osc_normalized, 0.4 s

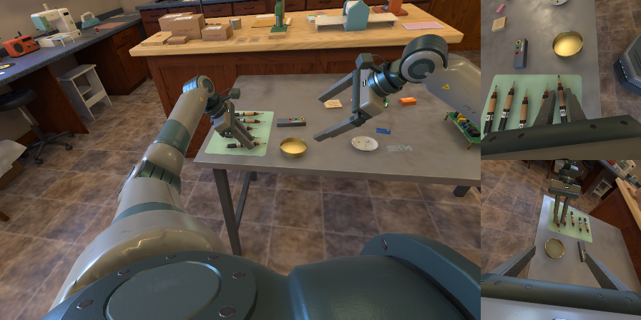R 677 25 153, 44 56 -70, 90 -25 36, 128. L 761 238 20, 13 -50 -86, -99 -2 -14, 27. Camera 77 205 526, 76 8 -65, 2 -99 -10

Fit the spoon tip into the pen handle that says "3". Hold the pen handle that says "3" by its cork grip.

[0.000, 0.000, 0.000, 0.000, 0.000, 0.000, -1.00, -0.060, 0.131, 0.308, -0.001, 0.002, -0.012, 0.06]
